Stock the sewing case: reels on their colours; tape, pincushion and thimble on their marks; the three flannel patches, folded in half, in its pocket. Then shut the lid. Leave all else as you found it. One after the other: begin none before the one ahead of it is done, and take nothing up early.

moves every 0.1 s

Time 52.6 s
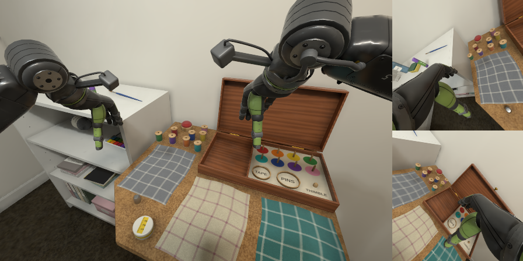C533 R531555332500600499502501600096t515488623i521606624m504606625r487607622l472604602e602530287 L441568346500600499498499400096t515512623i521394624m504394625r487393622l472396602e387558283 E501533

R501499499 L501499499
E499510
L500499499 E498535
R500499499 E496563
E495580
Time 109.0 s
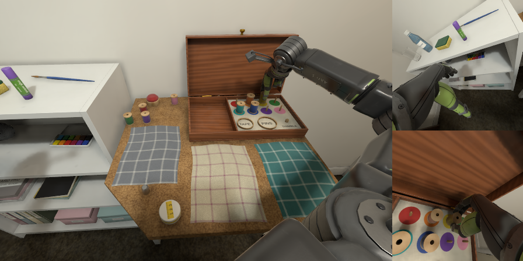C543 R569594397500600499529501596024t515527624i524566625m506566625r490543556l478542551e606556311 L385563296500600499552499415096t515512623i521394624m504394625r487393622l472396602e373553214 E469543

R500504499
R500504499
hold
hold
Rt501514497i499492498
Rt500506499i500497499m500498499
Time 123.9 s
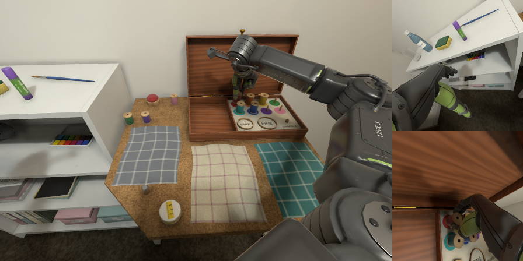C543 R541593395500600500550500587023t515528624i524565625m507567625r490543556l478542551e590555326 L386564296500600499552499415096t515512623i521394624m504394625r487393622l472396602e373553214 E469543

R500505499
R500504499
R500504499
R500504499
hold
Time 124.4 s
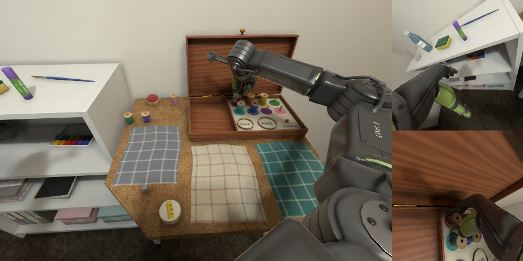C543 R541596395500600500549500587023t515528624i524565625m507566625r490543556l478542551e590556325 L386564296500600499552499415096t515512623i521394624m504394625r487393622l472396602e373553214 E469543

hold
R500499499
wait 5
Rt501508498i499495499m500496499
Rt500501500i500499500m500499500
Rt500498500i500502500m500502500
Rt500497500i500504500m500504500
Ri500503500
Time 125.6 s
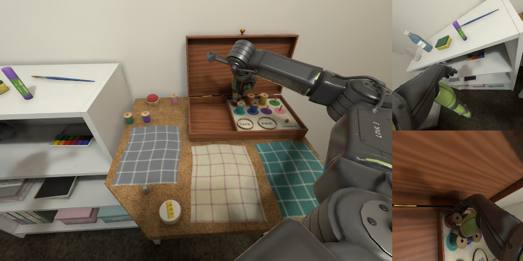C543 R541596395500600500549500587028t515525624i524567625m507568625r490543556l478542551e590556325 L386564296500600499552499415096t515512623i521394624m504394625r487393622l472396602e373553214 E469543

hold
Ri500501500r500499502l500499501
Rr500498506l501498505
Rr500498504l500498504
Rr500497504l501498506
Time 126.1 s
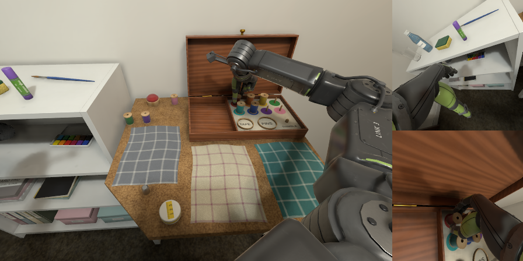C543 R541596395500600500549500587031t515524624i524570625m507570625r490541560l478540554e590556325 L386564296500600499552499415096t515512623i521394624m504394625r487393622l472396602e373553214 E469543

Rr500498504
Rl501500504
Rl500500502
R500495499t500494500i500506500m500505500r500500502
R500489499r500501501
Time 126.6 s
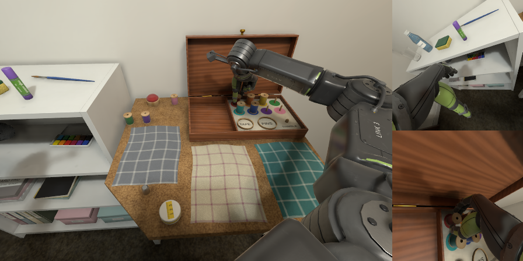C543 R541595395500600500550500587037t515521624i524573625m507573625r490539565l478539559e590556325 L386564296500600499552499415096t515512623i521394624m504394625r487393622l472396602e373553214 E469543

R499481499500499500500r500501501
R497474498r500501501
R488477495500496500500
R474485491500491500500
R463492488500488500500
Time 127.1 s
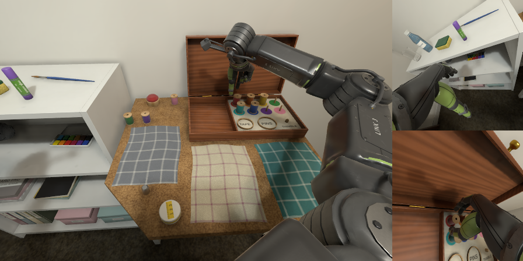C543 R534585393500600500541500591043t515518624i524576625m507575625r490540566l478539559e587553327 L385564296500600499552499415096t515512623i521394624m504394625r487393622l472396602e373553214 E469543

R458495487500486500500
R458497486500485500500
R458498486500485500500
R458498486500486500500
R458498486500486500500
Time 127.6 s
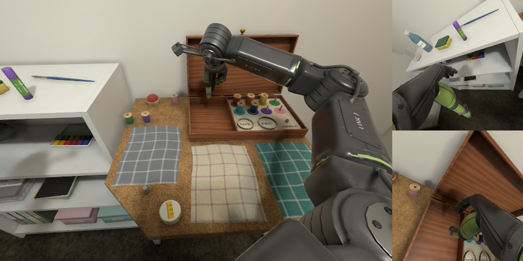C543 R513584386500600500517500598043t515518624i524576625m507575625r490540566l478539559e578552332 L386564296500600499552499415096t515512623i521394624m504394625r487393622l472396602e373553214 E469543

R458498487500486500500
R458498487500486501500
R458498487500486501500
R458499489500486500500
R457500491500486500500
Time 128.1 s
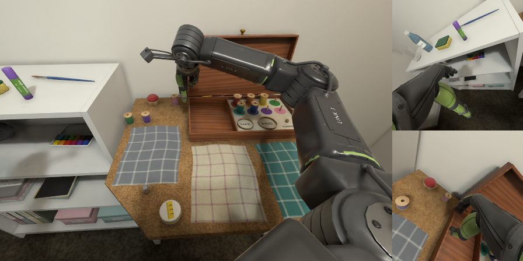C543 R487584379500600500488500599043t515518624i524576625m507575625r490540566l478539559e565552336 L386564296500600499552499415096t515512623i521394624m504394625r487393622l472396602e374553214 E469543

R456501492500485501500
R457502492501486501500
R458501492501486500500
R458501492500486500500
R458502492500486501500
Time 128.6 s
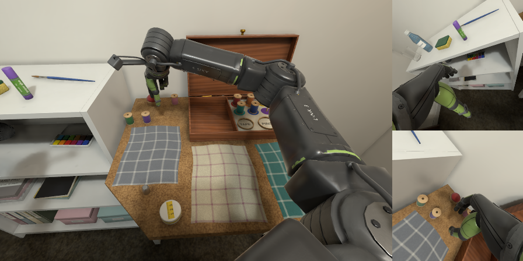C543 R463585375500600500461501592043t515518624i524576625m507575625r490540566l478539559e549552339 L386564296500600499552499415096t515512623i521394624m504394625r487393622l472396602e374553214 E469543

R465507494500488501500
R477513496501492500500
R489517498
R497516499500499501500
R501511499
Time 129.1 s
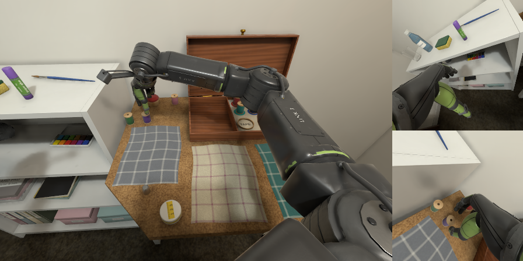C543 R454593373500600500452500588043t515518624i524576625m507575625r490540566l478539559e542555339 L386564296500600499552499415096t515512623i521394624m504394625r487393622l472396602e374553213 E469543

hold
R501500500
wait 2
R501499499
hold
R501501499
R501502500
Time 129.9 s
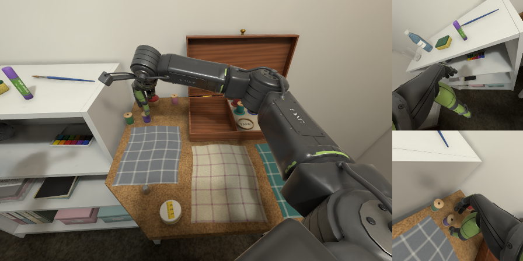C543 R454594373500600500452500588043t515518624i524576625m507575625r490540566l478539559e542556339 L386564296500600499552499415096t515512623i521394624m504394625r487393622l472396602e374553213 E469543

R500504500
R500506499
R500508499
R501509499
R501509499
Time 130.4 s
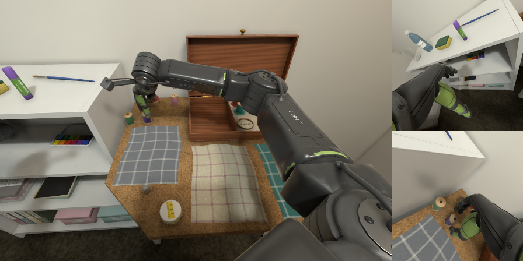C543 R454598373500600500452500588043t515518624i524576625m507575625r490540566l478539559e542558339 L386564296500600499552499415096t515512623i521394624m504394625r487393622l472396602e374553213 E469543

R501508500
R501505500
R501503500
hold
hold
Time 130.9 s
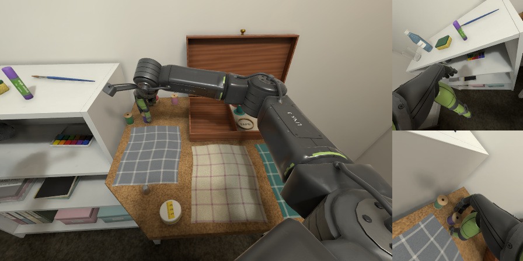C543 R454602373500600500452500588043t515518624i524576625m507575625r490540566l478539559e542560339 L386564296500600499552499415096t515512623i521394624m504394625r487393622l472396602e374553213 E469543

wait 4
R502499499
hold
R501499500
hold
Rt500505500i500495500m500495500
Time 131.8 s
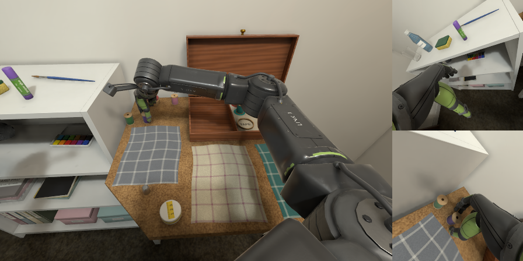C543 R454602373500600500452500588043t515518624i524576625m507575625r490540566l478539559e542560339 L386564296500600499552499415096t515512623i521394624m504394625r487393622l472396602e374553213 E469543

hold
Rt500505500i500495500m500495500
Rt500504500i500494500m500495500
Rt500503500i500495500m500495500
Rt500503500i500494500m500495500
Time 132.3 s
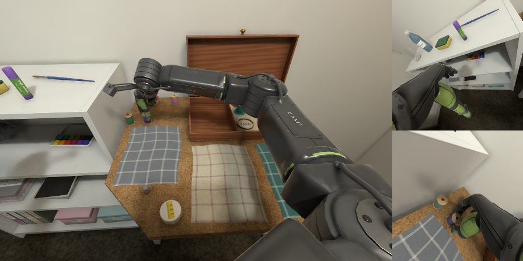C543 R454602373500600500452500588027t515525624i524567626m507567625r490540566l478539559e542560339 L386564296500600499552499415096t515512623i521394624m504394625r487393622l472396602e374553213 E469543

Rt500504500i500494500m500495500
Rt499500500i499499500m500499500
Rt500507499i499497499m500498499r500500499
Rt501514497i499495498m499495498r500500497l501500498
Rt502518495i499492497m499493497
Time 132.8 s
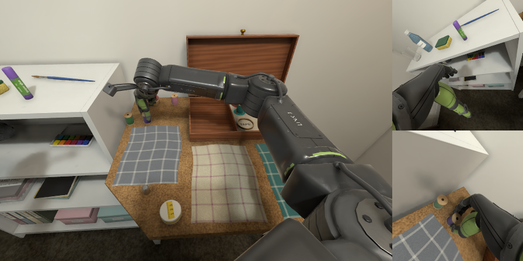C543 R454602373500600500452500588024t515526624i524565626m506565625r490540564l479539558e542560339 L386564296500600499552499415096t515512623i521394624m504394625r487393622l472396602e374553213 E469543

Rr500500497l501501497
Rt502517495i498490497m500491496r500500497
Rm500491497l501500498
Rr500500497l500500498
R501498499l500500498
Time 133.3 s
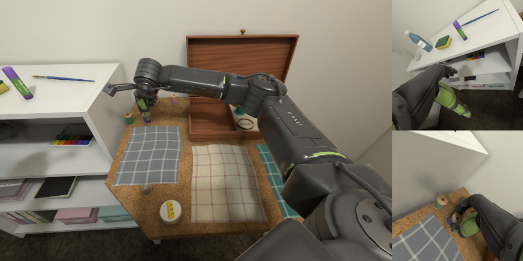C543 R454602373500600500452500588023t515527624i524565625m506564625r490540561l479539555e542560339 L386564296500600499552499415096t515512623i521394624m504394625r487393622l472396602e374553213 E469543

R501492499
R501485500r500501497l500501498
R501475500
R501468499
R505464499500501500500t501517496r499501499l500501498
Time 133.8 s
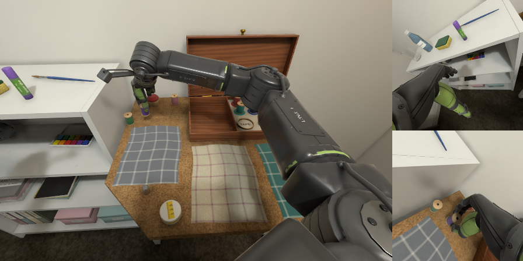C543 R454592373500600500452500588023t515527624i524565625m506564625r491541557l479541552e542555339 L386564296500600499552499415096t515512623i521394624m504394625r487393622l472396602e374553213 E469543

R512466500500503500500
R526478501500507500500
R539490502500510500500t501518495r500501499
R546497504500512500500
R546498504500513500500
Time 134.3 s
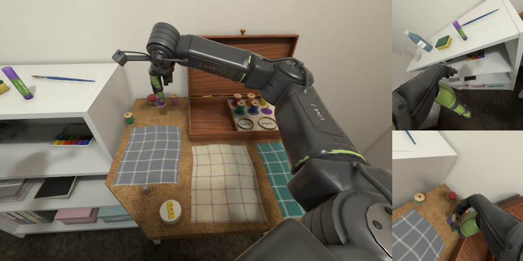C543 R471582375500600500468500595023t515526624i524564625m506564625r490542556l478541551e553551339 L386564296500600499552499415096t515512623i521394624m504394625r487393622l472396602e374553213 E469543

R545499503500512499500
R546498502500512499500
R546498503500512500500
R546498503500512500500
R545499503500512500500
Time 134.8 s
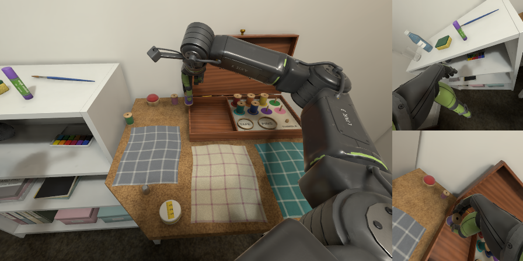C543 R496582377500600501490499600023t515526624i524564625m506564625r490542556l478541551e571552335 L386564296500600499552499415096t515512623i521394624m504394625r487393622l472396602e374553213 E469543

R545499503500513500500
R545498503499513499500
R545498502499512499500
R545498502500512500500
R545498503500512500500
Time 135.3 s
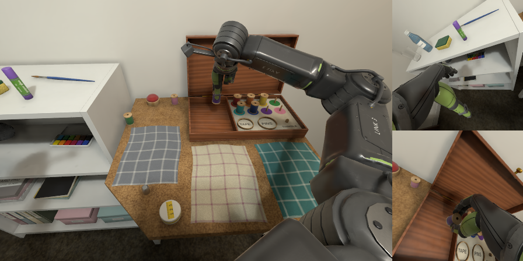C543 R518582379500600500512500599023t515526624i524564625m506564625r490542556l478541551e586553328 L386564296500600499552499415096t515512623i521394624m504394625r487393622l472396602e373553214 E469543

R546498503500512500500
R545498503500512500500
R545498502500512500500
R545499502500513499500
R545499502500513499500
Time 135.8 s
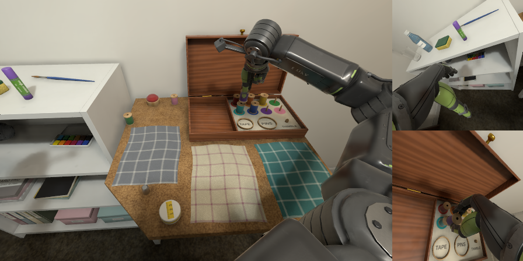C543 R543581381500600500534500594023t515526624i524564625m506564625r490542556l478541551e598554319 L385564296500600499552499415096t515512623i521394624m504394625r487393622l472396602e373553214 E469543

R545498503500512500500
R545498503500512500500
R543499502500512500500
R535503502500510499500
R525507501500507499500
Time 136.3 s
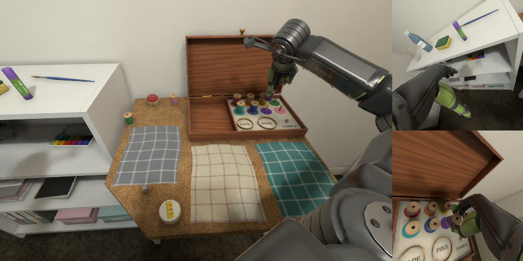C543 R568582383500600500555500583023t515526624i524564625m506564625r490542556l478541551e606555310 L385563296500600499552499415096t515512623i521394624m504394625r487393622l472396602e373553214 E469543

R513511500
R504512500501501500500
R500507499
hold
hold
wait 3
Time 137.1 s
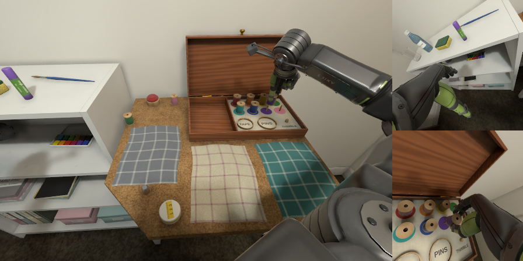C543 R570587383500600501557499582023t515526624i524564625m506564625r490542556l478541551e608555308 L385564296500600499552499415096t515512623i521394624m504394625r487393622l472396602e373553214 E469543

R498498499
hold
Rt500518495i499491498
hold
hold
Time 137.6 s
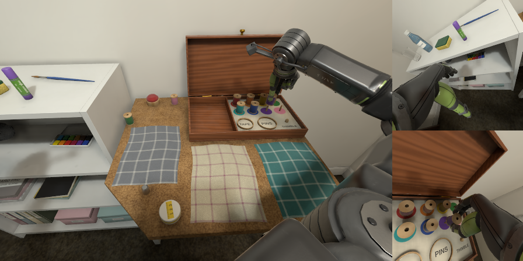C543 R570586383500600501557499582023t514527624i524564626m506564625r490542556l478541551e608555308 L385564296500600499552499415096t515512623i521394624m504394625r487393622l472396602e373553214 E469543

R499500500
R499502500499500500500
R499504500
R499505500
R500505500
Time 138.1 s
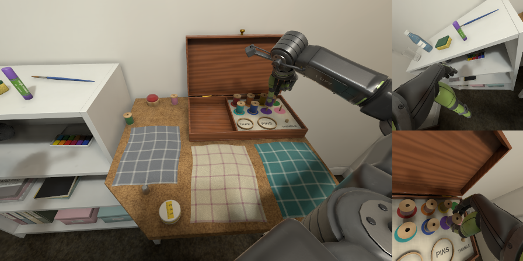C543 R569588384500600500557500582023t514527624i524564626m506564625r490542556l478541551e608556308 L385564296500600499552499415096t515512623i521394624m504394625r487393622l472396602e373553214 E469543

R500504499
R500504499t503518495
R499504499
R499504499
R500504499
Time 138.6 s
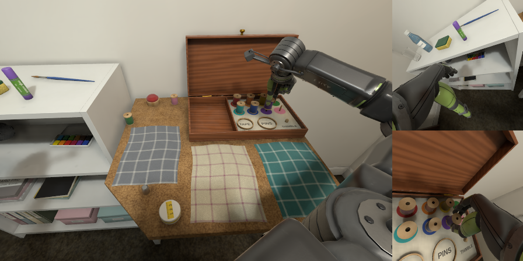C543 R569592384500600500557500582023t515527624i524564626m506564625r490542556l478541551e608556308 L385564296500600499552499415096t515512623i521394624m504394625r487393622l472396602e373553214 E469543

R500504499
R499504499
R499504499
R500505499
R500505499
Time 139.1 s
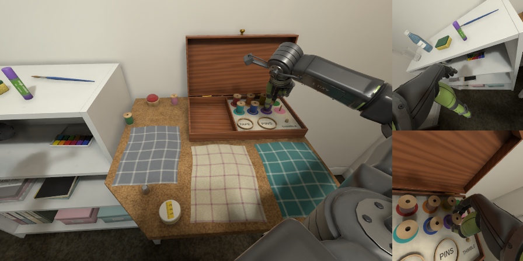C543 R569595384500600500557500582023t515527624i524564626m506564625r490542556l478541551e609556308 L385564296500600499552499415096t515512623i521394624m504394625r487393622l472396602e373553214 E469543

R499504499
hold
R500499499
hold
R500499500
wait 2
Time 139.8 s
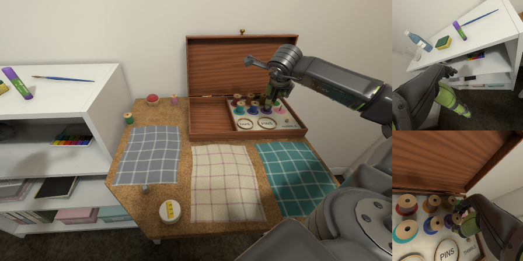C543 R570595384500600500557500582023t515527624i524564626m506564625r490542556l478541551e609556308 L385564296500600499552499415096t515512623i521394624m504394625r487393622l472396602e373553214 E469543

hold
Rt501513497i499494498m500494498
Rt500504499i500498499m500498499
Rt500499500i500501500m500501500
Rt500497500i500503500m500503500
Rt500496500i500505500m500505500
hold
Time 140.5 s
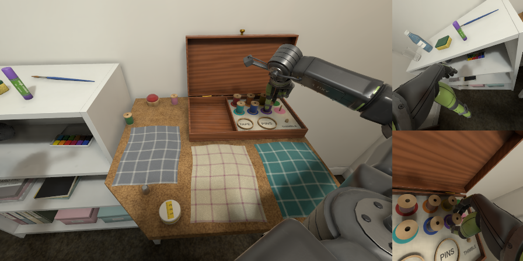C543 R570595384500600500557500582031t514523624i524568625m506569625r490542556l478541551e609556307 L385564296500600499552499415096t515512623i521394624m504394625r487393622l472396602e373553214 E469543

Rt500499500i500504500r500499502l500499501
Ri499502500r500499504l500499503
Rt501501500i499500500l501498507
Rr500499506
Rr500499505l500500503
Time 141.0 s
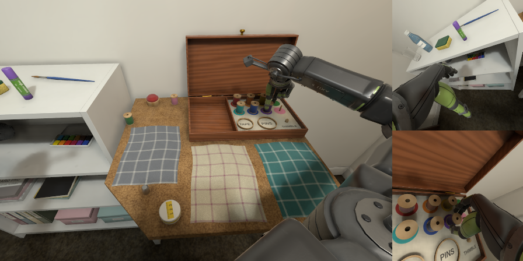C543 R570595384500600500557500582033t515523624i524570625m506570625r490541562l479539557e609556307 L385564296500600499552499415096t515512623i521394624m504394625r487393622l472396602e373553214 E469543

Rr500499505l500500502
Rr500500502l500500502
R499497499t500496500i500505500m500505500r500500502
R499491499
R499484499
